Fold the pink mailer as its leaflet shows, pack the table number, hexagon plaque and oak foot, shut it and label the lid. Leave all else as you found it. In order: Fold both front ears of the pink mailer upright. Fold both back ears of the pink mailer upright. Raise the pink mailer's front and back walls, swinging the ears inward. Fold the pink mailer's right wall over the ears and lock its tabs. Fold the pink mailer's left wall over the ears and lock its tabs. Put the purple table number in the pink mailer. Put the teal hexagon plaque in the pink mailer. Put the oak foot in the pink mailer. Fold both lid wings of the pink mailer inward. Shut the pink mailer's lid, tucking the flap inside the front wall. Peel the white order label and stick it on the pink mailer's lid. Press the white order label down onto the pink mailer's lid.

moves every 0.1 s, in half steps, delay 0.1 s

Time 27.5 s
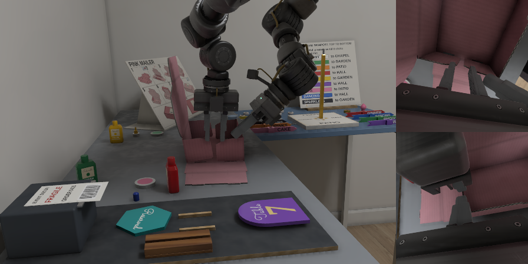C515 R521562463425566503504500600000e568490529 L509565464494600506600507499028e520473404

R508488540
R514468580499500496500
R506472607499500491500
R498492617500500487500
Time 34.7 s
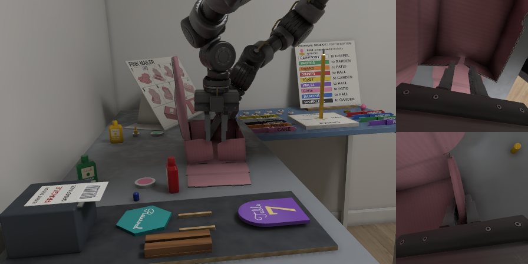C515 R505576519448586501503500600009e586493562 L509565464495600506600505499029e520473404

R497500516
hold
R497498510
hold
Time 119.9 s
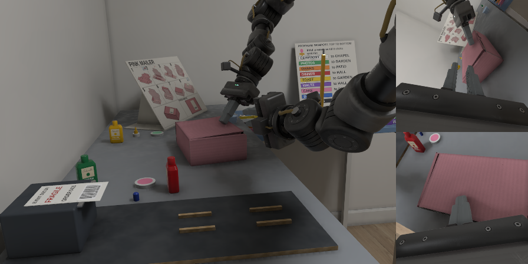C515 R516559491446574461441500581000e564480578 L528546446461510591524597500019e568496338

R501510498
R500506500
hold
R500502500
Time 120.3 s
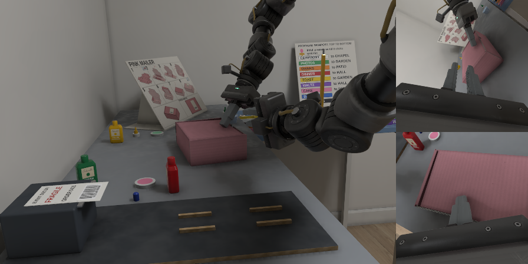C515 R516562491446574460441500581000e564481577 L528546446461510591524597500019e568496338

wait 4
L499498504
hold
hold
hold
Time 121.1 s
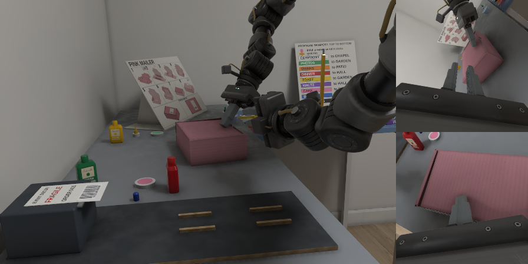C515 R516562491446574460441500581000e564481577 L528546447461510592524597500019e568496338

L503504516499502464481e479484500
R500496500 L506506533495502429500e460472500
R500468500e491480510 L508506540489500415500
R490440505502498501500e484460518 L510508541485498415500
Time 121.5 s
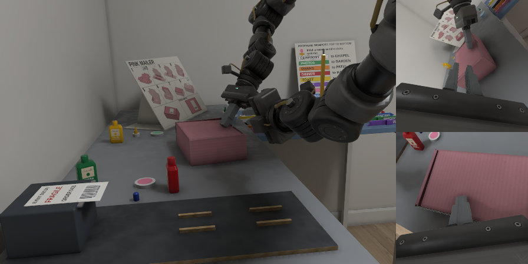C515 R516562491446574460441500581000e564481577 L529547450466520592548587499008e563493338

R451452516505484504500e470448514 L511508543480492418500
R407482529510470507500e458448501 L513508546472486422500
R383496536511466504500e449450488 L511508550467478426500
R380496540511468499500e447454477 L510510554461468433500
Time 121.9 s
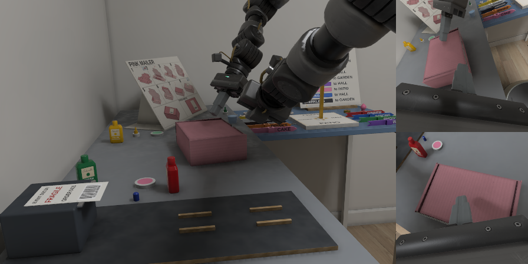C515 R506553494448574458432495574000e558471579 L531548460481549585590543495000e551487344

R385496539506472495500e446462466 L513514557456458442500
R387498538502478494500e446474453 L516518555452448453500
R402516532496484492500e452496441 L514532549455440469500
R416536528492488491500 L511544539462438482500
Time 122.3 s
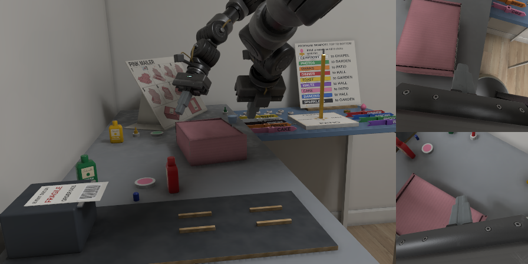C515 R483553501458577452419493559000e546463571 L533551470488575565599505513000e537483367

R448556519492492493500 L505558523474456490500
R481570507 L500570506489480496500
R506564502 L495564496
R516542501 L492544493e508508502
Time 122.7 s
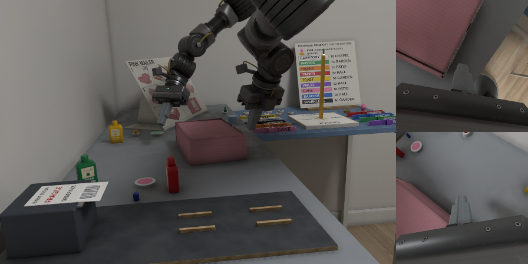C515 R468564506467576444414501552000e540471556 L534563477479590538588500548000e539489387

R518522504 L489522496
R515508507 L488508498
R516502516 L488502492
R518500523 L485500481
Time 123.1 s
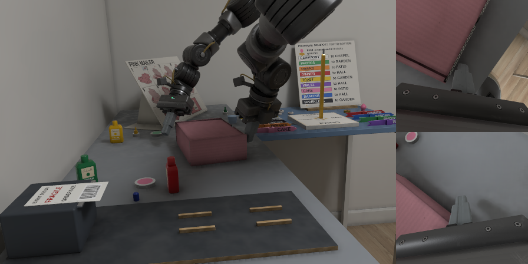C515 R471570506467576445415500552000e542475555 L532569476479590538588500548000e540489387

R526500531 L482500471
R535500536 L475500467
R540500540 L470500469
R543500537 L467500471
